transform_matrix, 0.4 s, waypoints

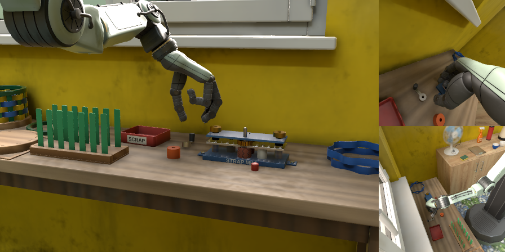R 666 -260 91, 0 0 -100, 11 -99 0, 35, tips 20 29 149, 30 83 150, 8 83 150, -13 48 79. Camera -351 -340 304, 97 9 -23, 9 -100 0
matrix: 0.994 0.106 0.004 0.666 0.106 -0.994 0.002 -0.260 0.004 -0.002 -1.000 0.091; gripper: 0.035; thumb: 0.020 0.029 0.149; index: 0.030 0.083 0.150; middle: 0.008 0.083 0.150; ring: -0.013 0.048 0.079

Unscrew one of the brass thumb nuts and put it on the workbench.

matrix: 0.975 0.221 0.005 0.621 0.221 -0.975 0.004 -0.312 0.006 -0.003 -1.000 0.100; thumb: 0.019 0.029 0.149; middle: 0.008 0.084 0.150
